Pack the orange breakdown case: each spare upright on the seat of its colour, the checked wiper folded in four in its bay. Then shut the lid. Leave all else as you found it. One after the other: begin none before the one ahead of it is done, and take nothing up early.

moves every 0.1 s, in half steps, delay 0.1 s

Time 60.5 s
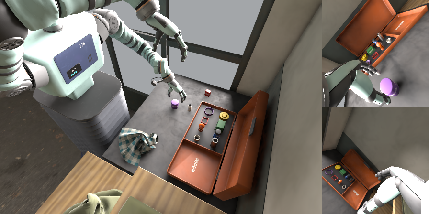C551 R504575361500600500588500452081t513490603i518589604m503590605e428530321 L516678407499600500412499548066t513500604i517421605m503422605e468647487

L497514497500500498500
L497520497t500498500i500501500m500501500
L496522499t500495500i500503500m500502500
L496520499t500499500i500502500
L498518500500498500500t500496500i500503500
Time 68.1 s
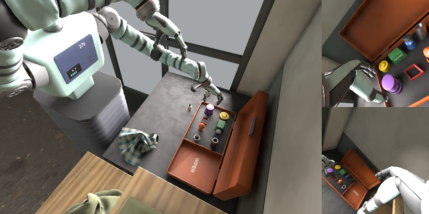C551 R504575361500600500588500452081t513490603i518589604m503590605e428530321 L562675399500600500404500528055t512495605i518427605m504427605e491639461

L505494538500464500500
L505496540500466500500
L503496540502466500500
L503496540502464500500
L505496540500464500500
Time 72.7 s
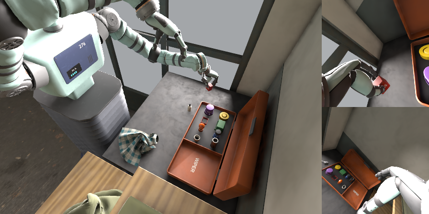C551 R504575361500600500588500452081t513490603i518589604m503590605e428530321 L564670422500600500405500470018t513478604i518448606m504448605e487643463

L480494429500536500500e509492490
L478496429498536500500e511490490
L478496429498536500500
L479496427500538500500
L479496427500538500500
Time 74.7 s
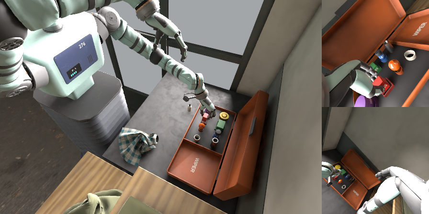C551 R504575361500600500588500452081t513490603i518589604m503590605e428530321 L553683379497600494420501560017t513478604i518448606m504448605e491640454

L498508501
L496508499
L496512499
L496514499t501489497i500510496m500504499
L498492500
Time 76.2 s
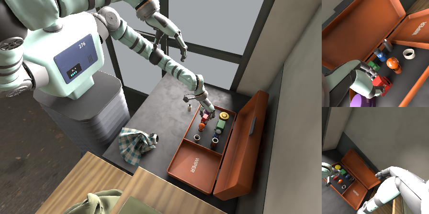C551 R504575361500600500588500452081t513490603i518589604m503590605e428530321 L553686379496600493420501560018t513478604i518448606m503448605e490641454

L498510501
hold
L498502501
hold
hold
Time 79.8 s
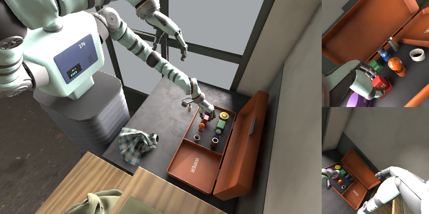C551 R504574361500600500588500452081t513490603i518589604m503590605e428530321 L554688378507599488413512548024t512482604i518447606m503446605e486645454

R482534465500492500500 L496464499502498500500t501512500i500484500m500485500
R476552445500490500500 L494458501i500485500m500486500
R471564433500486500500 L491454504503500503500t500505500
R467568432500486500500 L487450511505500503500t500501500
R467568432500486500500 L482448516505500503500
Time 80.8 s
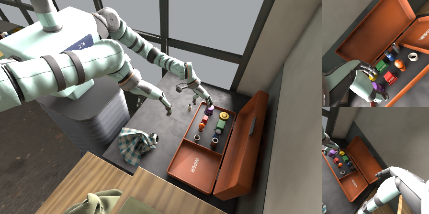C551 R491607330500600500597500474081t513490603i518589604m503590605e414546289 L545671389503600495412505547052t513493604i518428606m503429605e485644462

R469568433500486500500 L461500540505500503500
R471568435500486500500 L467502535505500503500
R473562442500488500500 L473506526503500503500
R480544456500492500500 L481510520501500502500
R486526472500494500500 L486510515501500502500
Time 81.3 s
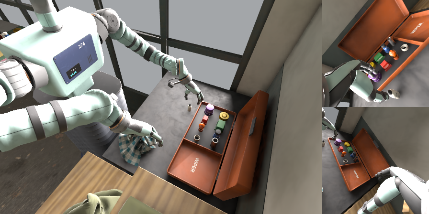C551 R483626313500600500599500487081t513490603i518589604m503590605e401559278 L536672398501600499412501547052t513493604i518428606m503429605e480647471

R493512488 L492504508
R497502497
L500500502
hold
hold
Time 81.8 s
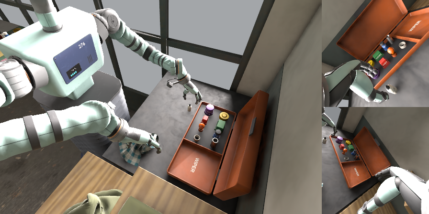C551 R482629310500600500599500489081t513490603i518589604m503590605e398561276 L535674399500600499412500547052t513493604i518428606m503429605e478647473

hold
hold
L498496501
R497494503
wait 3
L500510502502500500500t500494500i500504500m500505500
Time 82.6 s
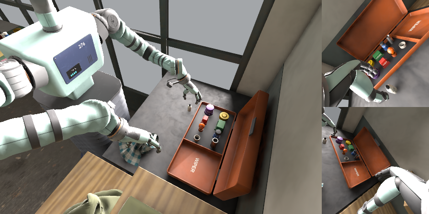C551 R482628310500600500599500489081t513490603i518589604m503590605e398561276 L535674399500600499412500547052t513493604i518428606m503429605e478647473

L499526504
L497536503m500505500
L498542501t500496500i500505500m500505500
L498538501t500496500m500505500
L498532501t500496500i500506500m500505500
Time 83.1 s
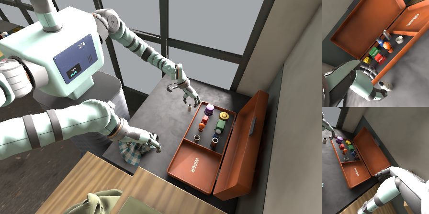C551 R482628310500600500599500489081t513490603i518589604m503590605e398561276 L535683400500600500412500547040t513487605i518434606m503436605e476649473

L500522502t500496500i500506500m500505500
L500512502t500496500i500507500m500505500
L498506501t500496500i500507500m500505500
L498502500t500496500i500507500m500505500
Lt500496500i500507500m500505500
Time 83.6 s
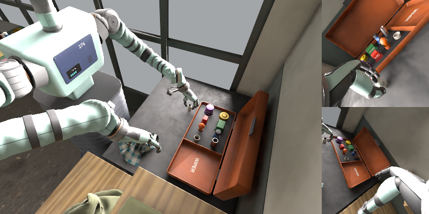C551 R482628310500600500599500489081t513490603i518589604m503590605e398561276 L535688400500600500412500547025t513481605i518444606m503443605e474650473

Lt500495500i500507500m500505500
Lt500495500i500507500m500505500
Lt499500500m500505500
Li500502499m500506500
Lm500506500
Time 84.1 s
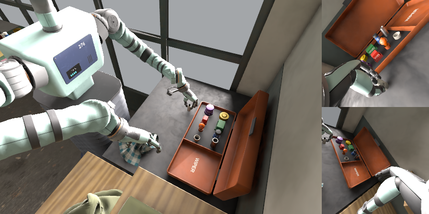C551 R482628310500600500599500489081t513490603i518589604m503590605e398561276 L535688400500600500412500547016t512479605i518451607m503451606e474650473

Lt500496500i500502499m500502500
Lt501491499i499507499m500500499
Lt501488497i499509498m500501498
Lm500503498
L498492501
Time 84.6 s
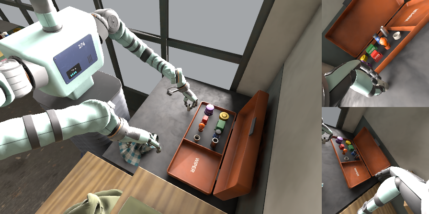C551 R482628310500600500599500489081t513490603i518589604m503590605e398561276 L535688400500600500412500547013t512478605i518452606m503452605e474650473

L498470501500502500500
L499442498500504500500
L500418484500508498500e534478494
L502412466500510500500
L504436433500512500500
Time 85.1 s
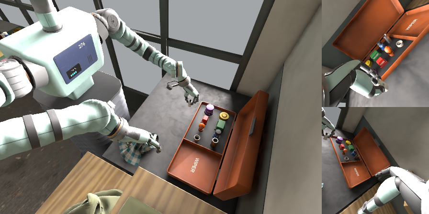C551 R482628310500600500599500489081t513490603i518589604m503590605e398561276 L535675397501600500414500551013t512478605i518452606m503452605e478647473

L507468405500512500500
L508488393500512500500
L508494391500512500500t501489498i500509497
L508498393498512500500t501488497i499509496
L507504397498512500500t501487497i499510496m501504498
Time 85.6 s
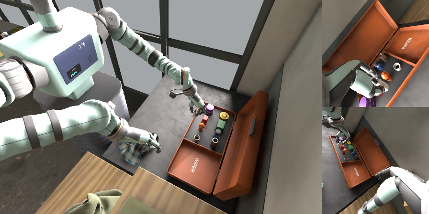C551 R482628310500600500599500489081t513490603i518589604m503590605e398561276 L538669371500600501420499560013t512478605i518453606m503452605e488643452

L507524413498512500500
L505546435498512500500
L502550466499510498500
L500542490499506498500
L498526501
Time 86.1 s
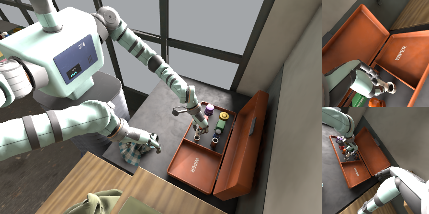C551 R482628310500600500599500489081t513490603i518589604m503590605e398561276 L539678352500600501427499568013t512478605i518453606m504452605e490639435

L499508504
hold
hold
L498498501
L498502500497500503500
L500506500495500505500
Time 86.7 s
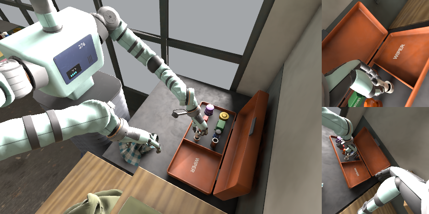C551 R482628310500600500599500489081t513490603i518589604m503590605e398561276 L539681352500600500427500569013t512478605i518453606m504452605e489640435

L500506500493500504500
L500506500495500505500
L500508500
L498508501
L498508501
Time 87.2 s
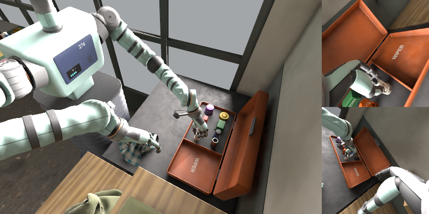C551 R482628310500600500599500489081t513490603i518589604m503590605e398561276 L539684352496600496427500569013t512478605i518453606m504452605e489640435

L498508501
L498508501t503487497
L498508501
L498506501
hold
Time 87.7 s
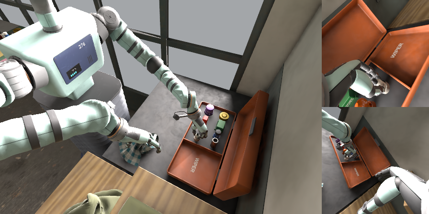C551 R482628310500600500599500489081t513490603i518589604m503590605e398561276 L539686352496600496427500569013t512478605i518453606m504453605e488641435

hold
hold
R498496500t500505501i500495501m500495500 L498502501t501492498i500505498m500502499
R498494501t500510501i500490501m500489500 L498500501t500499500i500501500m500501500
R500494502t500511501i500487501m500488500 L498498501t500501500i500499500m500499500
R500494502t500512500i500489500m500488500 Lt500501500i500498500m500498500
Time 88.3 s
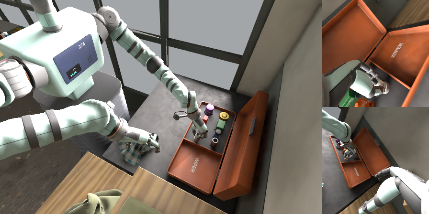C551 R481628310500600500599500489077t513495604i518583605m503584605e397561276 L539686352496600496427500569014t512479605i518453606m504452605e488641435

R500492502t500511500i500489500m500488500 L498496501t500502500i500498500m500497500
R500496502500498500500t500511500i500489500m500488500 L498490501t500502500i500497500m500497500
R505514505500492500500t500512500i500489500m500488500 L497464503500502500500t501506499i499489499m500490500
R514536512500488500500t500503500i500498500m500499500 L489438503500504498500i499488499m500490500
R521556515500482500500t501516497i500491498m500495499 L460432505500508498500t501502500m500492500
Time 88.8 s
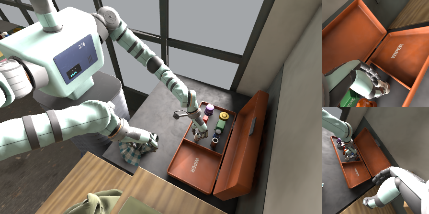C551 R482629310500600500600500491041t513512605i518565606m503565605e398561276 L539683352496600496428500569023t512483605i518448606m504447605e489640435

R525568516500478500500t500502500i500497500m500496500 L428438507502510499500t500498500i500496500
R526574519500476500500i500499500m500498500 L405462510502512499500e483522527
R528574519498474500500t501511497i500491498m500495499 L390486512502512500500
R528576519499474498500t500500501i500499500m500499500 L384496513502512500500
R527576517500478498500t500509498i500495499m500496499 L384500513502512499500
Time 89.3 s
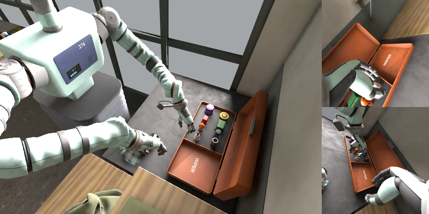C551 R490648314499600500599501512027t513520604i518558605m504561605e410572277 L519671354498600498434500575032t513483604i518439605m504439605e485645442

R523574516500480500500t499494501i500505501m500501501 L384500511502512499500
R519572513500482500500 L386500511502512500500
R514568510500486498500 L390506512502512500500
R508562508500490498500m500501500 L401516511502510499500
R505550505 L431526506502508500500
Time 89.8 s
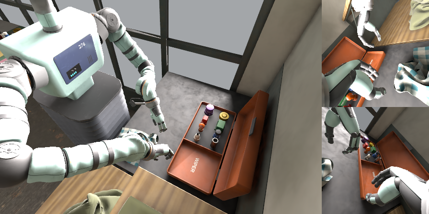C551 R496669318499600500595501530028t512519604i518560605m503560606e420585281 L489672357500600499443500582032t513483604i518439605m504439605e473655446

R501536502 L464534504502506500500
R500518502 L487524503
R500504502
hold
L498498501
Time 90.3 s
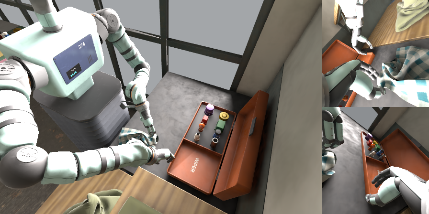C551 R497678318500600500595500532029t512518604i518560605m503560605e422592282 L479678358500600500446500584032t513483604i518439605m504439605e468657448

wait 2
B499500500
B491498500
B477494500
B463490500
B454488500
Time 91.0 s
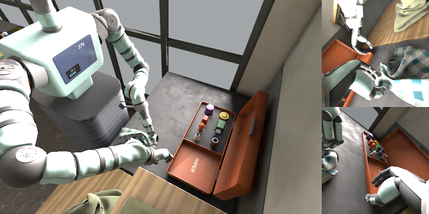C551 R494679319499600500595501532029t512518604i518560605m503560605e417592283 L476679359499600501446499584032t513483604i518439605m504439605e464658450

B450487500
B453488500
B462490500
L511502498 B477494500
hold
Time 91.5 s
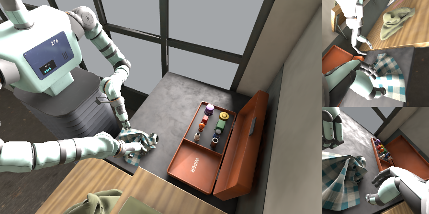C551 R466677326500600500595500532029t512518604i518560605m503560605e393592289 L449678366501600500446500584032t513483604i518439605m504439605e439657456

hold
hold
hold
hold
hold
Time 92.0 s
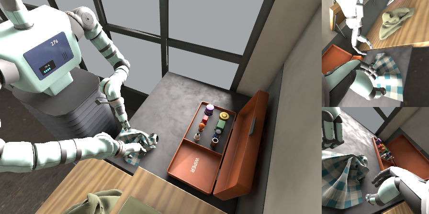C551 R467679326499600500595501532029t512518604i518560605m503560605e391592290 L449679365500600501446499584032t513483604i518439605m504439605e437657456

hold
hold
hold
hold
R490508508t500498500i500502500m500502500 L500508500t500502500i500498500m500498500
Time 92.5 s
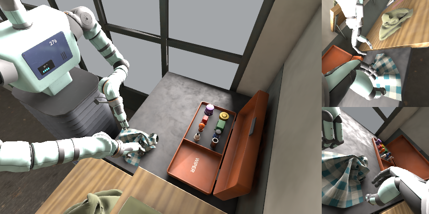C551 R466678326500600500595500532029t512518604i518560605m503560605e391592290 L448679366500600500446500584032t513483604i518439605m504439605e437657456

R484522515 L500522500
R484534515 L502534499
R485544513500502500500 L504542499502502500500
R489546510 L502542500
R494540507 L500538500
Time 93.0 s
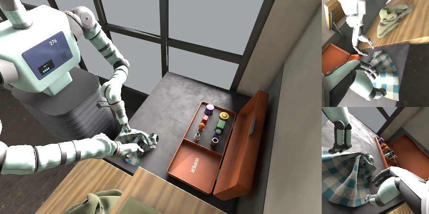C551 R463686329500600500595500531033t512517604i518562605m503562605e390599290 L449686365500600501447499585035t512485604i518437605m504437605e437657457

R497530503 L500528502
R498520501 L498518501
R498510501 L498512501
R498504501
L500502502
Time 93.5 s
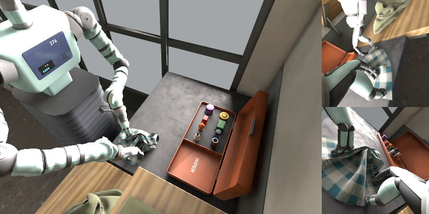C551 R462694329500600500595500531033t512517604i518562605m503562605e390606292 L449694365500600501447499585035t512485604i518437605m504437605e436658458

Rt501500500
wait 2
Rt500505500i500495500m500495500 Lt500495500i500505500m500504500
hold
Rm500495500 Lt500495500m500504500
Rt500504500i500495500m500495500 L498502501500498502500t500496500i500504500m500504500
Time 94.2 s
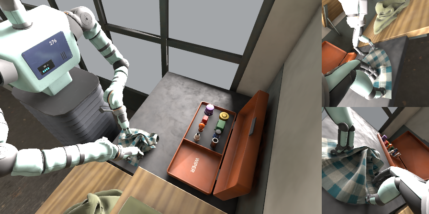C551 R462694329500600500595500531027t512520604i518559605m503559605e390606292 L449694365500600501447499585030t512482604i518440605m504440605e436658458

R498502501498498500500m500495500 Lt500496500i500504500m500504500
Rt500504500i500496500m500495500 Lt500496500i500504500m500504500
Rt500504500i500495500m500495500 Lt500496500i500504500m500504500
Rt500504500m500495500 L500502502t500496500i500504500m500504500
Rt500504500i500495500m500495500 Lt500496500i500504500m500504500
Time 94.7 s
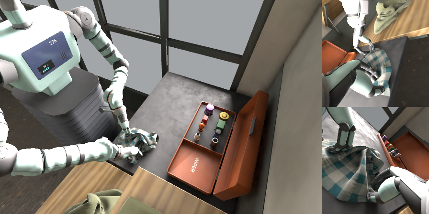C551 R462694329500600500595500532016t512524604i518553605m504551605e390606292 L449694365499600500446499584019t512477604i518445605m504446605e436658458

Rt500504500i500495500m500495500 Lt500496500i500504500m500504500
Rt500504500i500495500m500495500 L500502502502498500500t500496500i500504500m500504500
R498502500500498500500t500505500i500495500m500495500 Lt500496500i500504500m500504500
Rt500505500i500495500m500495500 Lt500496500i500504500m500505500
Rt500505500i500495500m500495500 Lt500495500i500504500m500505500
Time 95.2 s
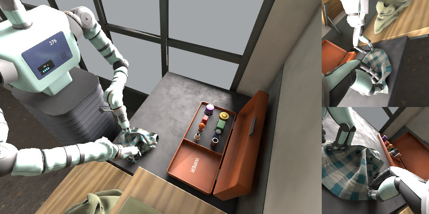C551 R462694329500600500595500533003t512529604i518545605m504544605e390606292 L449694365499600501446499584008t512472604i518451605m504452605e436658458

R498502501t500506500i500494499m500495500 Lt501495500i500505500m500505500
Rt500504499i500497499m500498499 Lt501495500i500505500m500505500
Rt501511497i499493498m500496498 Lt501495500i500505500m500505500
Rt502516495i499490496m501494497 Lt501494500i500506499m500505500
Rt502519493i498488495m501492496 Lt501495499i500503499m500502499
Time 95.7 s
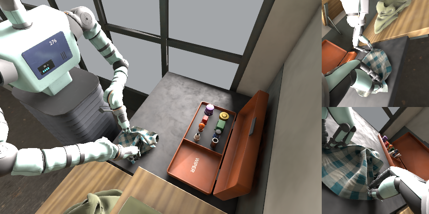C551 R463694329501600499594500533000t512529606i518543606m503542606e390606292 L449694365499600501446499584000t512469605i518456606m504458606e436658458

Lt501488496i499508497m500504498
R498494501i499488495 L497494503t502482494i499512496m500506497
R498474500501502502500 L498474501t502480493i498513495m501507497
R498458500 L498458500499502498500
R496460501500502500500 L498460501m501507496
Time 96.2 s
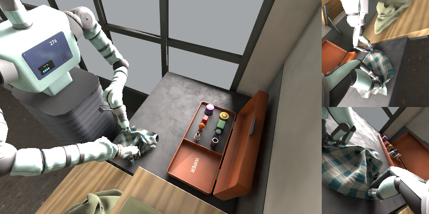C551 R462692329500600500595500532000t513530605i517543606m504542606e390604291 L449691365499600501446498584000t511468606i518457606m503459606e436658458

R496472501500502500500 L497470503500502500500
R498484501
L500494502
hold
hold
